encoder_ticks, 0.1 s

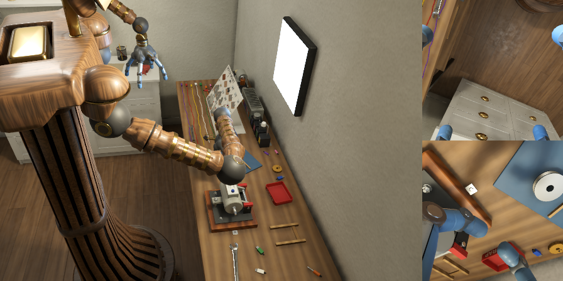R joints 28 63 -102 101 52 -92 77, 613 -39 968, 13 -16 -98, 99 3 13, 26, tips 0 -22 163, 146 0 157, 0 23 163, -146 0 157. L joints 107 124 -111 139 100 -51 83, 329 529 1215, 0 0 -100, -49 -87 0, 195, tips 0 110 179, 110 0 179, 0 -110 179, -110 0 179. Torso joints 535. Base. Camera 72 -1170 2166, 28 71 -64, 94 -34 2
2363,2768,889,3201,2637,1003,2921,26,0,-22,163,146,0,157,0,23,163,-146,0,157,3266,3460,781,3634,3186,1463,2995,195,0,110,179,110,0,179,0,-110,179,-110,0,179,535,0,0,2048

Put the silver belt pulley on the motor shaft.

2329,2734,946,3123,2646,1025,2949,26,0,-23,163,146,0,158,-1,23,163,-146,0,157,3267,3461,783,3634,3189,1462,2993,195,0,110,179,110,0,179,0,-110,179,-110,0,179,534,0,0,2048
